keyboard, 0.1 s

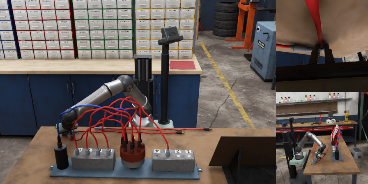R -443 899 1450, -35 78 52, -83 0 -56, 12. Base. Camera 917, -1 41 91, 100 2 0

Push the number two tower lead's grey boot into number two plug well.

> r4 x11
